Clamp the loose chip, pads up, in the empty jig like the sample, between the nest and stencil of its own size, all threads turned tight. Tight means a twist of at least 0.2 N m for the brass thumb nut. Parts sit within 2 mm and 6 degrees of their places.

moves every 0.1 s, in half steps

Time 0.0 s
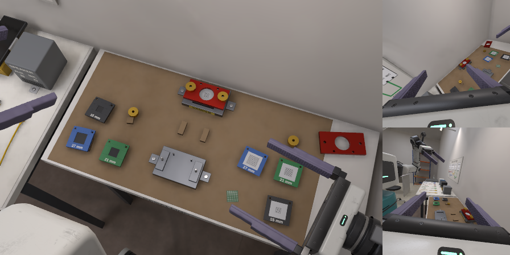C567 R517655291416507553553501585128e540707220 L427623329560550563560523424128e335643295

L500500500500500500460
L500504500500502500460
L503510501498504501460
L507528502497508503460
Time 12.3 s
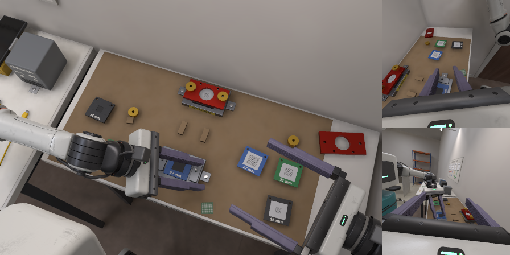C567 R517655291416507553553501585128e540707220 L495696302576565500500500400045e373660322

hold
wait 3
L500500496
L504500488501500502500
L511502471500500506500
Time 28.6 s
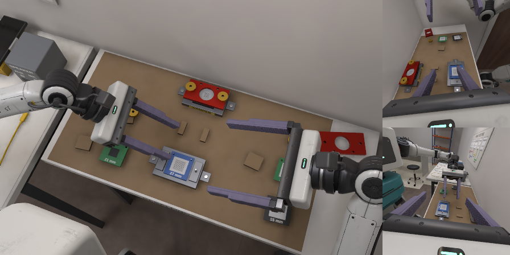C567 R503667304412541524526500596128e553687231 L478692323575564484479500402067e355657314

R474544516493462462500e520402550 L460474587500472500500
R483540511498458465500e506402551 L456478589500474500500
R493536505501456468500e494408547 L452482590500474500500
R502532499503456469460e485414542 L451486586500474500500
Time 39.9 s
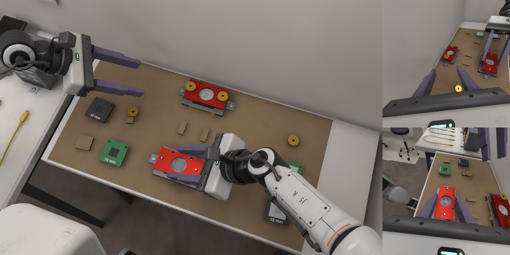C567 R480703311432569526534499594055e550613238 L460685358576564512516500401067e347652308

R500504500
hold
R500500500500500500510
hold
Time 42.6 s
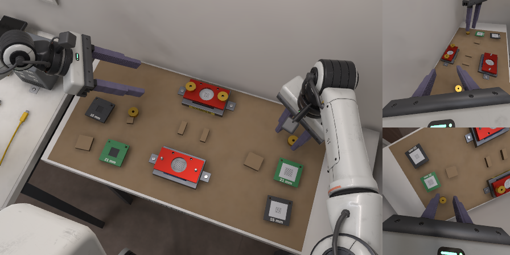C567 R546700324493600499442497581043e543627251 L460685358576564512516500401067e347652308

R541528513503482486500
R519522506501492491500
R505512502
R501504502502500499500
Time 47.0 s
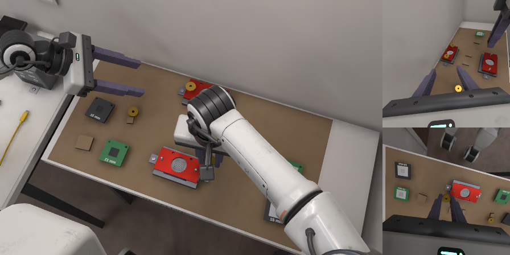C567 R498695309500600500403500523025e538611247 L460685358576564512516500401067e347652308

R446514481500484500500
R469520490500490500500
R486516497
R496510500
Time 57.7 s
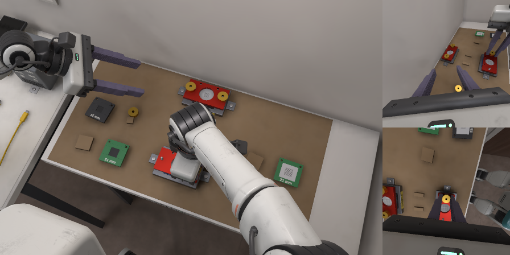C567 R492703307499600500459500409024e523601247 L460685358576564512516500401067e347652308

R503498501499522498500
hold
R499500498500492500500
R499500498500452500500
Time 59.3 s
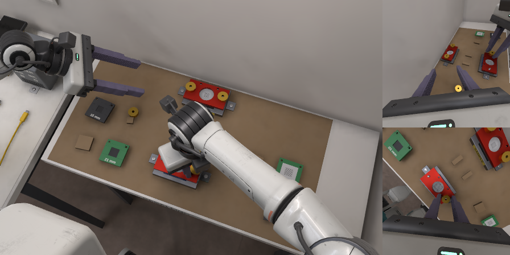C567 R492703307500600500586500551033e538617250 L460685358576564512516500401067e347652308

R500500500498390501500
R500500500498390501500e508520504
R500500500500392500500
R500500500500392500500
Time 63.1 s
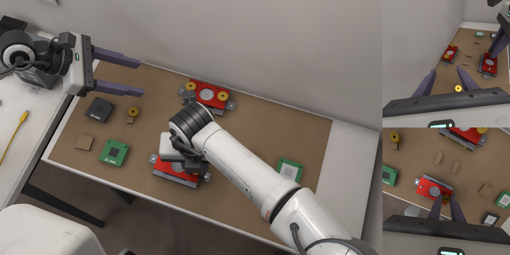C567 R492703307500600499599500483025e536614250 L460685358576564512516500401067e347652308

R501500502499608498500
R501500502501608497500e477472496
R501500502501610497500
R501500502499610498500
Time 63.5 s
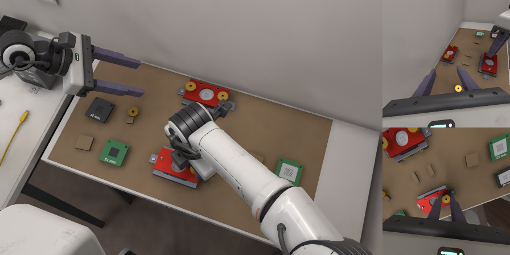C567 R492703307500600500553500415025e532609249 L460685358576564512516500401067e347652308

R503500501500608500500
R503500501500608500500e468470493
R503500501499610498500
R503500501499602498510
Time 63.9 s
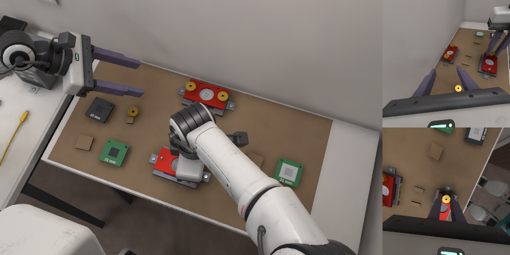C567 R492703307499600500482500402025e525603248 L460685358576564512516500401067e347652308

R503498501499562498508
R503498501499522498500
hold
hold
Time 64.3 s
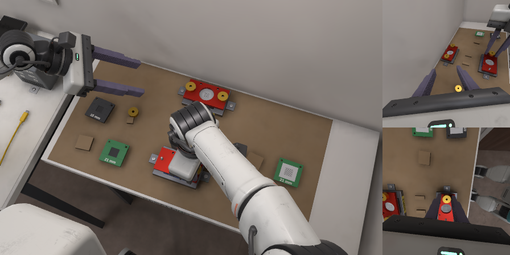C567 R492703307500600500455500411033e522601247 L460685358576564512516500401067e347652308

hold
R497502499500490500500
R497502499500452500500
R500500500500412500500
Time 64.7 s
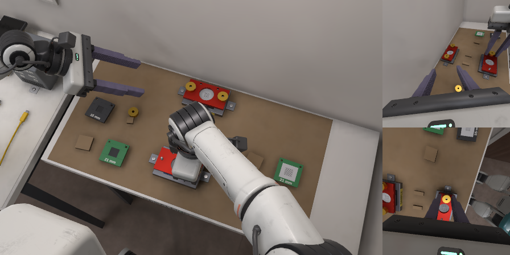C567 R492703307500600500480500402033e524602248 L460685358576564512516500401067e347652308

R502500499500394500500
R500500500500390500500
R500500500500390500500
R500500500500390500500
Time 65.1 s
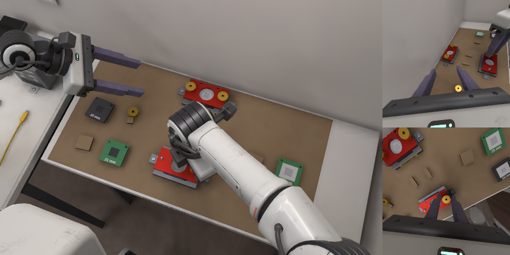C567 R492703307500600500560500420033e531608249 L460685358576564512516500401067e347652308

R500500500500390500500
R500500500500392500500
R500500500500392500500
R500502500500390500500e516520503
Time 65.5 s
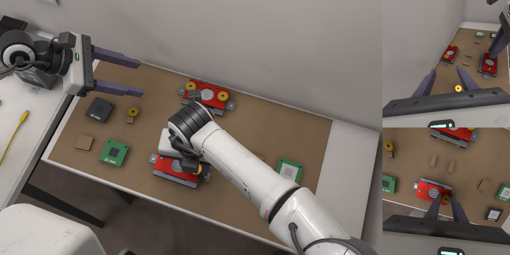C567 R492703307500600500600500491033e536614250 L460685358576564512516500401067e347652308

R500502500498390501500
R500500500498392501500
R500500500501392502500
R500500500501390502500
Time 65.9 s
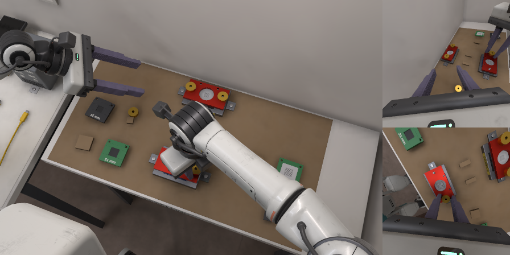C567 R492703307500600500580500560033e539619250 L460685358576564512516500401067e347652308

R500500500500390500500e507516502
R500500500500390500500
R500500500500390500500
R499500498500390500500
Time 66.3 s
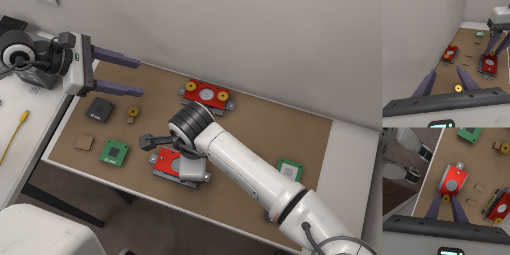C567 R492703307500600500507500600033e541624251 L460685358576564512516500401067e347652308

R500500500500390500500
R500500500500392500500e503512503
R500500500500392500500
R500500500500390500500
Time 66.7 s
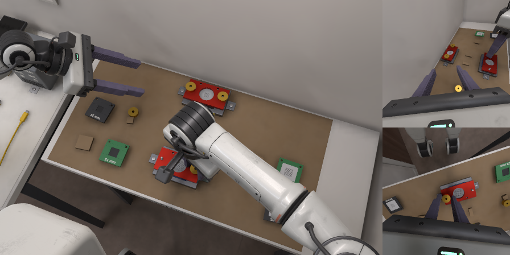C567 R492703307500600500423500564033e542627251 L460685358576564512516500401067e347652308

R500502500500390500500
R500500500500390500500
R500500500500390500500
R500500500500398500480e499506503
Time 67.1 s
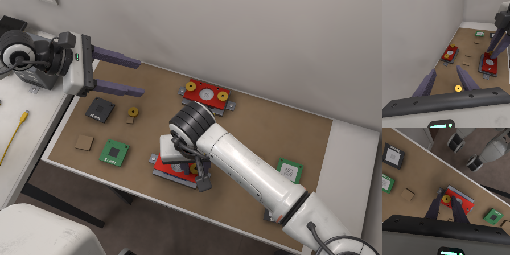C567 R492703307500600500401500485033e544631252 L460685358576564512516500401067e347652308

R500502500499438498500
R500502500500480500500
R503502501500498500500
hold
hold
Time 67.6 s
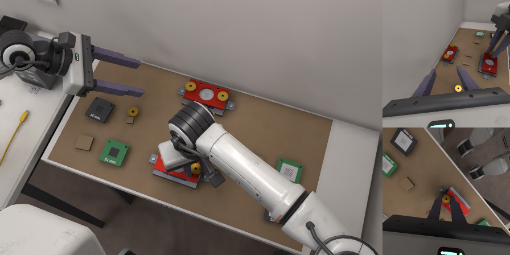C567 R492703307500600500405500468025e543631252 L460685358576564512516500401067e347652308

R502502499500548500500
R502502499499594498500
R500502500499608498500
R500500500499610498500
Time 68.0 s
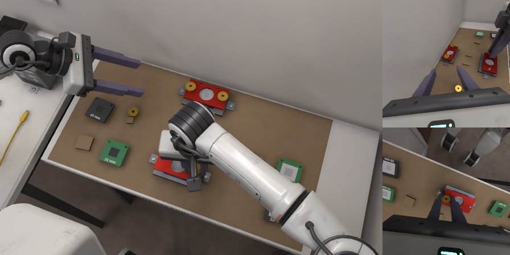C567 R492703307500600500401500513025e543630252 L460685358576564512516500401067e347652308

R500500500500610500500e495480498
R500500500500610500500
R500500500500610500500
R500500500499610498500
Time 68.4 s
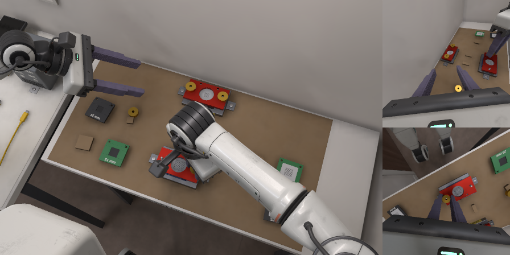C567 R492703307500600500453500588025e542626251 L460685358576564512516500401067e347652308

R500500500499610498500
R501500502500610500500
R501500502500610500500e490476497
R501500502500610500500
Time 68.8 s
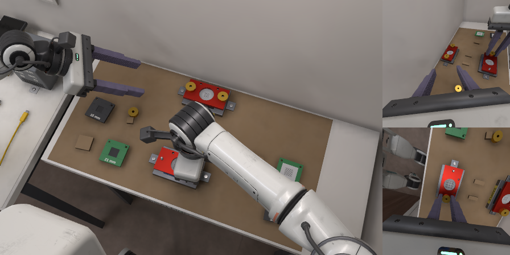C567 R492703307500600500535501594025e540622251 L460685358576564512516500401067e347652308

R501500502499610498500
R501500502499610498500
R501500502502610499500
R501500502502610499500e484474497
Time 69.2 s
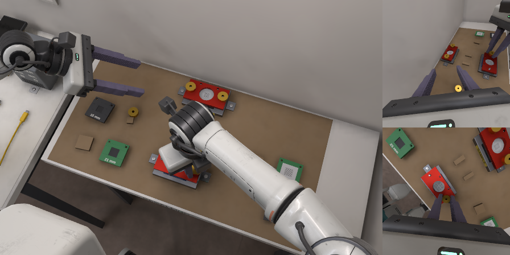C567 R492703307500600499593501535025e538618250 L460685358576564512516500401067e347652308

R501500502501610497500
R501500502499610498500
R501500502500608500500
R501500502501610497500
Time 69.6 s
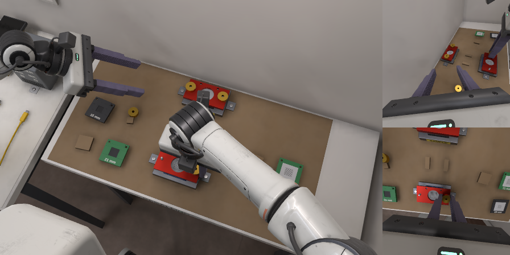C567 R492703307499600499589500454025e535613250 L460685358576564512516500401067e347652308

R501500502501610497500e475470494
R501500502500610500500
R503500501500610500500
R503500501499610498500
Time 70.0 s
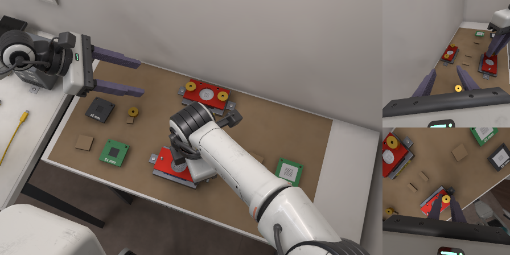C567 R492703307499600500534500406025e530607248 L460685358576564512516500401067e347652308

R503500501499610498500
R503500501499602498510
R503500501499562498508
R503500501499520498500
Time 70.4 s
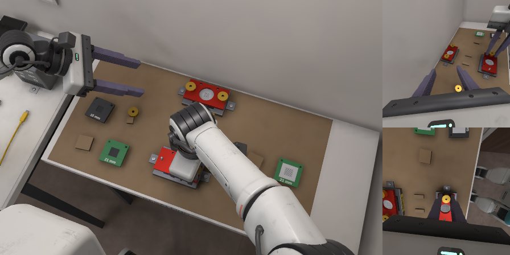C567 R492703307499600500456499410025e524603248 L460685358576564512516500401067e347652308

hold
hold
R499500498
R497500499500492500500
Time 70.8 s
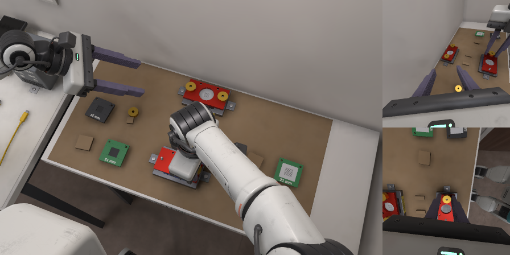C567 R492703307500600500455500411033e524602248 L460685358576564512516500401067e347652308

R499500498500452500500
R500500500500410500500
R500500500500394500500e525520504
R500500500500392500500
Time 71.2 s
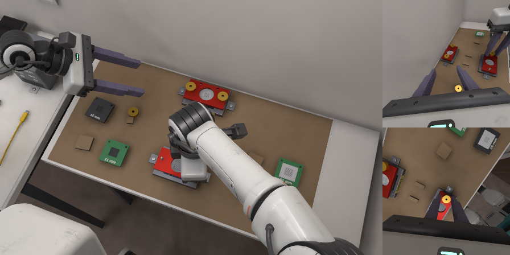C567 R492703307500600500511500401033e528606248 L460685358576564512516500401067e347652308

R500500500500390500500
R500500500501390502500
R500500500500390500500
R500500500500390500500
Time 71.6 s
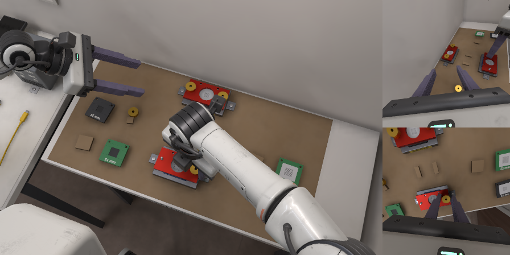C567 R492703307500600500575500434033e534612249 L460685358576564512516500401067e347652308

R498500501500390500500
R500500500500392500500e512520504
R500502500500392500500
R500500500498390501500
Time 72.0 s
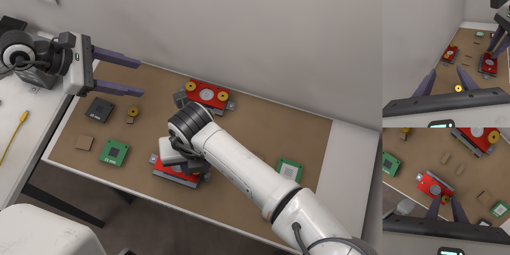C567 R492703307500600500597500523033e538617250 L460685358576564512516500401067e347652308

R500500500498390501500
R500500500500390500500e510518503
R500500500500390500500
R500500500500390500500
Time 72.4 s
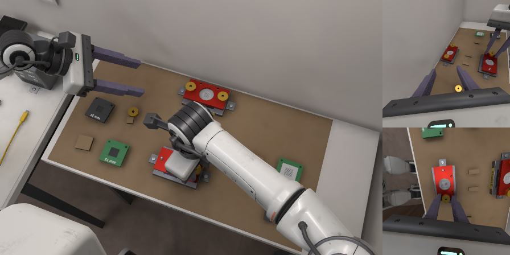C567 R492703307501600500547500588033e540622251 L460685358576564512516500401067e347652308

R500502500501390502500
R500500500500390500500e505514502
R500500500500390500500
R500500500498390501500
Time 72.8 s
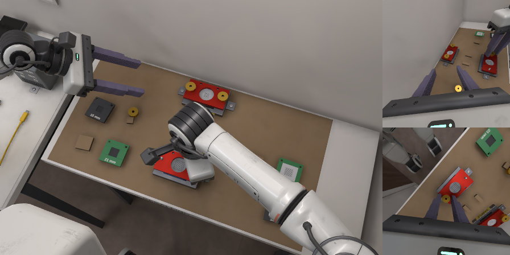C567 R492703307500600500475500597033e542626251 L460685358576564512516500401067e347652308

R500500500498390501500
R500500500500390500500
R500500500500390500500e501508502
R500500500500390500500
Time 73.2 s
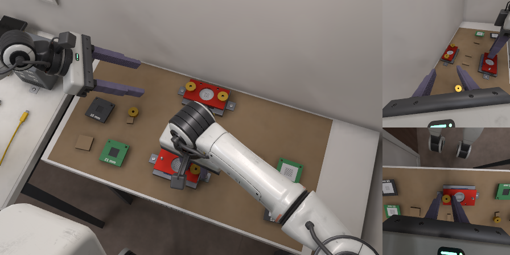C567 R492703307500600500407500536033e543629252 L460685358576564512516500401067e347652308

R500500500500392500500
R500502500500398500480
R500502500500436500500
hold
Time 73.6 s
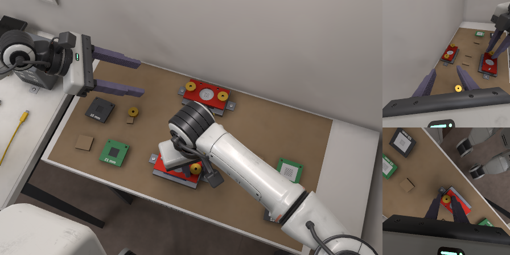C567 R492703307500600499405500468033e543632252 L460685358576564512516500401067e347652308

hold
hold
hold
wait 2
R502500499500546500500
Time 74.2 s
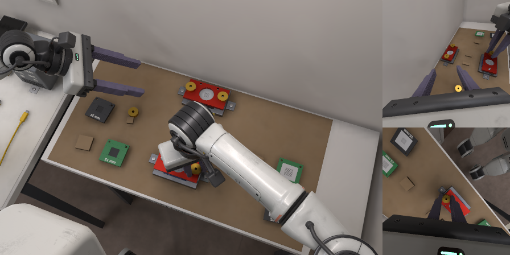C567 R492703307500600499406500467024e543632252 L460685358576564512516500401067e347652308

R502500499500592500500
R502500499499608498500e497482497
R500500500499610498500
R501500502500610500500
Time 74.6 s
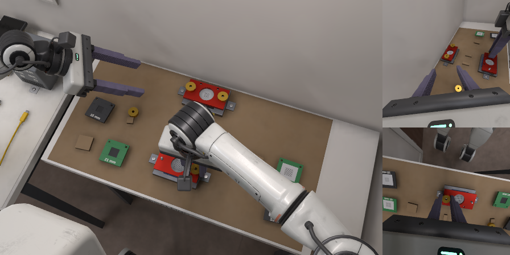C567 R492703307500600499409500542024e543629252 L460685358576564512516500401067e347652308

R501500502500608500500
R501500502501608497500
R501500502501610497500e491478499
R501500502500608500500
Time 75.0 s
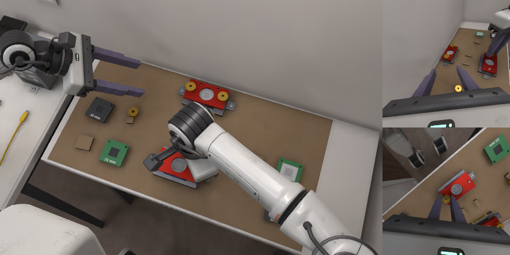C567 R492703307500600500470500596024e542626251 L460685358576564512516500401067e347652308

R501500502500608500500
R501500502500610500500
R501500502499608498500e489476498
R501500502499608498500
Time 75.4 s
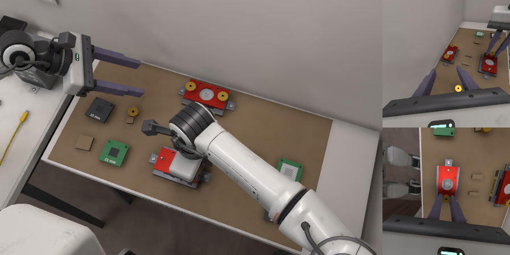C567 R492703307500600499551501586024e540622251 L460685358576564512516500401067e347652308

R501500502501610497500
R501500502502608499500
R501500502502608499500
R501500502500608500500e483472495
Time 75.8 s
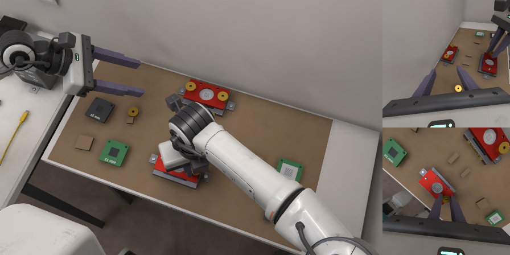C567 R492703307500600500598500520024e538618250 L460685358576564512516500401067e347652308

R501500502499608498500
R501500502499610498500
R501500502501610497500
R501500502501608497500
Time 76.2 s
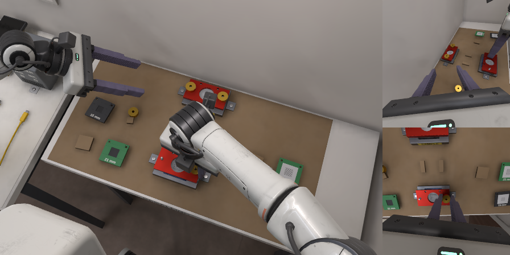C567 R492703307500600499581500441024e534612250 L460685358576564512516500401067e347652308

R500500500500604500500
R499500498500580500500
R500500500499550498500
R500500500500530500500
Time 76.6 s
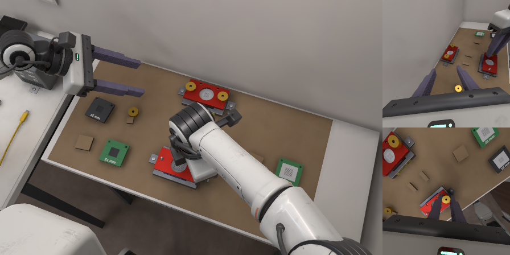C567 R492703307500600500533500406024e531608249 L460685358576564512516500401067e347652308

R500500500500518500500
hold
hold
R500500500500530500500
